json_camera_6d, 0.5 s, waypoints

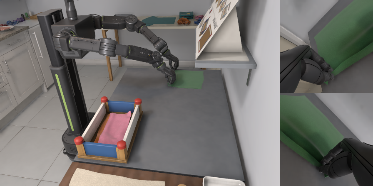R 197 -69 1426, 8 85 52, 98 4 -22, 0, tips 12 32 104, 17 42 105, 1 42 105, -10 38 102, -23 40 92. L 243 -171 1585, 8 85 52, -97 -4 22, 0, tips 12 -31 105, 18 -41 105, 2 -42 106, -11 -39 103, -23 -39 92. Base. Camera 713, -7 -85 -52
{"right": {"position": [0.197, -0.069, 1.426], "rotation": [0.205, -0.526, 0.825, 0.975, 0.037, -0.219], "gripper": 0.000, "thumb": [0.012, 0.032, 0.104], "index": [0.017, 0.042, 0.105], "middle": [0.001, 0.042, 0.105], "ring": [-0.010, 0.038, 0.102], "little": [-0.023, 0.040, 0.092]}, "left": {"position": [0.243, -0.171, 1.585], "rotation": [-0.207, 0.526, -0.825, -0.975, -0.038, 0.220], "gripper": 0.000, "thumb": [0.012, -0.031, 0.105], "index": [0.018, -0.041, 0.105], "middle": [0.002, -0.042, 0.106], "ring": [-0.011, -0.039, 0.103], "little": [-0.023, -0.039, 0.092]}, "base": [0.000, 0.000, 0.000]}

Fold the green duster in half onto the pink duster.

{"right": {"position": [0.194, -0.091, 1.412], "rotation": [0.205, -0.526, 0.825, 0.976, 0.049, -0.211], "gripper": 0.000, "thumb": [0.016, 0.061, 0.090], "index": [0.016, 0.025, 0.097], "middle": [0.004, 0.033, 0.101], "ring": [-0.010, 0.038, 0.102], "little": [-0.023, 0.040, 0.092]}, "left": {"position": [0.240, -0.193, 1.572], "rotation": [-0.212, 0.525, -0.824, -0.975, -0.052, 0.218], "gripper": 0.000, "thumb": [0.017, -0.064, 0.088], "index": [0.015, -0.025, 0.097], "middle": [0.004, -0.032, 0.101], "ring": [-0.011, -0.039, 0.102], "little": [-0.023, -0.040, 0.092]}, "base": [0.000, 0.000, 0.000]}
